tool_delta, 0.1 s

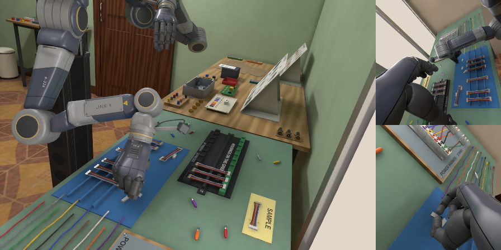R -74 468 523, 0 100 -1, -17 -1 -98, 0, tips 18 36 107, 19 54 108, 7 45 64, -10 43 56, -22 41 51. L -81 172 934, 1 97 -26, -6 26 96, 96, tips 15 12 123, 21 -106 124, 4 -106 125, -13 -107 122, -28 -104 102. Base. Camera 490, 5 44 90, 99 -12 0

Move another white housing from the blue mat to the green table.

R501500496500500496500t500505497i501495497m500500501r500500500l500500501 L500500500 B500500500
